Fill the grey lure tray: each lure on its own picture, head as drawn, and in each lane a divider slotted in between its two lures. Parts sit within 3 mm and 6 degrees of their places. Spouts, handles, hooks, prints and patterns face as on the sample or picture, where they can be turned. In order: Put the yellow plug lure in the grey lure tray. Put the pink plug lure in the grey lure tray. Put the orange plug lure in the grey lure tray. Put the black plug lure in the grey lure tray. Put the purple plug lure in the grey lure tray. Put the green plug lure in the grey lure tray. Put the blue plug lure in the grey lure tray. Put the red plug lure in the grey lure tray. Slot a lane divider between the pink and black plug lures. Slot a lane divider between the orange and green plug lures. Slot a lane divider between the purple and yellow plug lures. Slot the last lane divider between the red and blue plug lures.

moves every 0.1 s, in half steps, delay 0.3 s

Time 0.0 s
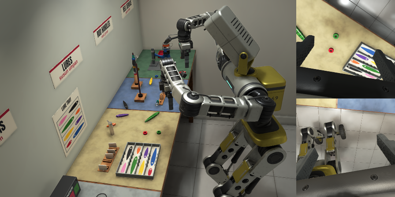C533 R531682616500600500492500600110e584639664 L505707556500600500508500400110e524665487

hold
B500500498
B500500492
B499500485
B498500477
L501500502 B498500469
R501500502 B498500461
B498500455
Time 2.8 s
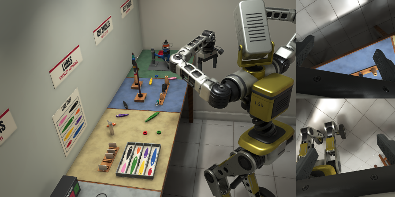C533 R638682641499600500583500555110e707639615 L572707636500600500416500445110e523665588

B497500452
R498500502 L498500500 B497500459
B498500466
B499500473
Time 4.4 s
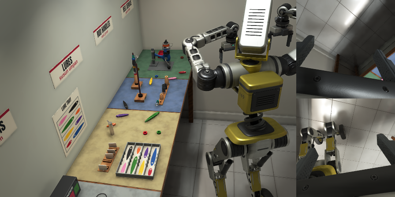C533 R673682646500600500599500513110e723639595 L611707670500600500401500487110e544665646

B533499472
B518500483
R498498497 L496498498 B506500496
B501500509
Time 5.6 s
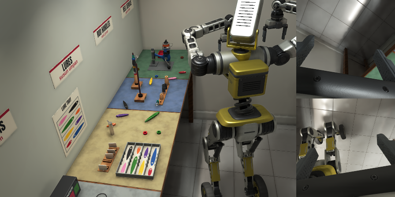C533 R669682673500600500599500515110e719639627 L607707696500600500401500485110e538665670

R498500501 B519501579
B519502581
B519502581
B519501579
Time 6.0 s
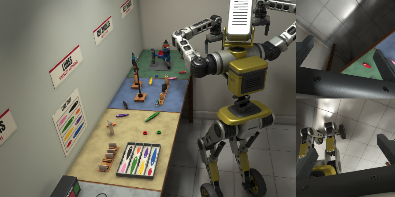C533 R646682695500600500592500539110e708638659 L580707701500600500408500461110e521665661

B518501577
B517501573
B516501568
B514501561
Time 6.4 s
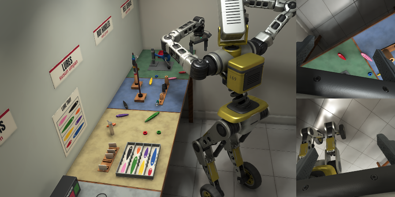C533 R622682708500600500582500557110e687638689 L557707700500600500418500443110e506665647

R502500500 B512501553
B510501543
B508500534
B506500524
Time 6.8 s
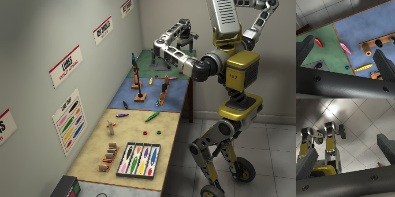C533 R598682715500600500569500572110e667638708 L535707695500600500431500428110e496665633

R502500501 L502500501 B503500514
R502500499 L501500502
hold
R502500501 L502500501
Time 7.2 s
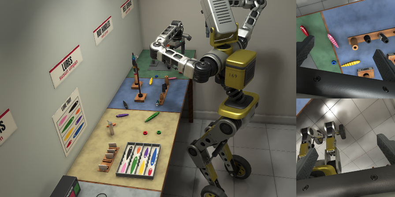C533 R586682717500600500562500578110e657638715 L526707691500600500438500422110e493665627

hold
hold
hold
L489506503500488500460
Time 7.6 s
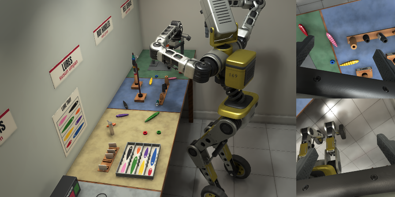C533 R587682717500600500562500578110e658639715 L526707691500600500438500422110e493665628

L473512504500472500460
L453524508500448500460
L436534511500428500460
L427540513500416500500
